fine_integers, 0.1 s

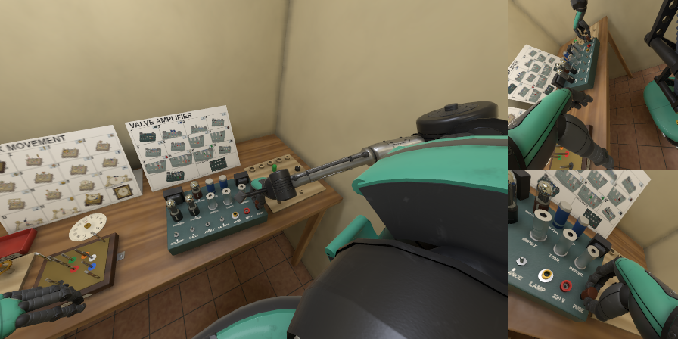R 354 -285 92, 0 1 -100, 96 -29 0, 13, tips 15 32 124, 24 60 125, 6 61 124, -10 43 56, -22 42 51. L 315 242 163, 0 0 -100, -26 97 0, 96, tips 15 12 123, 21 -106 124, 4 -106 125, -13 -107 122, -28 -104 102. Base. Head -37 42. Camera 73 -51 589, 58 -45 -68, -60 -80 1
35377,-28489,9237,-25172,-18647,-168,1281,1458,3243,12372,2395,5990,12496,610,6058,12435,-1008,4263,5607,-2200,4186,5086,31510,24240,16276,4081,-31145,14,9600,1508,1201,12308,2108,-10567,12423,400,-10620,12530,-1252,-10690,12154,-2813,-10437,10222,0,0,0,-6449,7325

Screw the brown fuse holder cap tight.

35491,-28573,9231,-29050,-11940,-85,24,1701,5068,11744,2186,4974,12157,587,5297,12132,-1006,4241,5611,-2138,4133,5099,31581,24265,16268,4083,-31138,23,9600,1507,1201,12308,2108,-10566,12423,400,-10620,12530,-1252,-10690,12154,-2813,-10438,10222,-2,-1,0,-6447,7323
